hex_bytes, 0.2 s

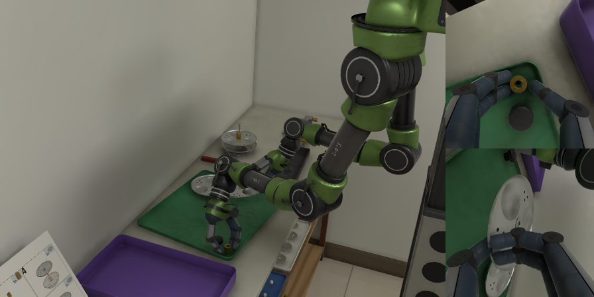R 107 843 1447, -82 42 -40, -38 -91 -18, 0, tips 0 -28 147, 12 -22 113, -12 -23 114. L 29 939 1212, 22 93 -30, -80 0 -60, 24, tips 0 21 145, 12 -19 147, -12 -20 147. Base. Camera 964, 1 45 89, 100 -2 0

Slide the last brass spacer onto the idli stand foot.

800800800800800800FFF800800800800800800800800800800800800800800800E0B8007DC80080082680180081E800800800800
